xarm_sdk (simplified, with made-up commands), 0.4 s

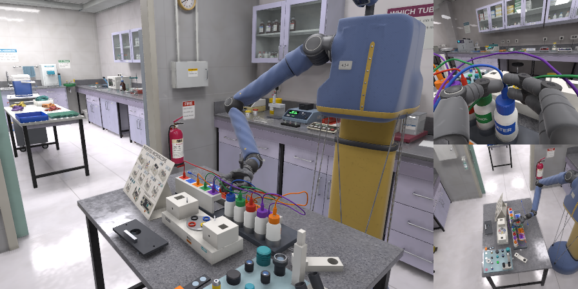R 770 -255 171, 95 29 -4, 29 -95 -10, 2, tips 0 -16 159, 15 4 160, -15 13 161. Base. Camera 1669 499 690, -71 -65 -27, -68 74 -1
arm.set_servo_cartesian([769.5, -255.3, 170.8, -111.7, -84.0, -51.3])
arm.set_gripper_position(10)
arm.move_thumb(0.0, -15.8, 158.9)
arm.move_index(15.2, 3.5, 160.0)
arm.move_middle(-15.2, 13.5, 160.9)
base.move(0.0, 0.0, 0.0)

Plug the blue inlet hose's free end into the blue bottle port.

arm.set_servo_cartesian([767.8, -256.7, 155.9, -116.0, -84.3, -47.0])
arm.set_gripper_position(0)
arm.move_thumb(0.0, -10.4, 156.5)
arm.move_index(15.2, -0.1, 157.8)
arm.move_middle(-15.2, 9.3, 157.9)
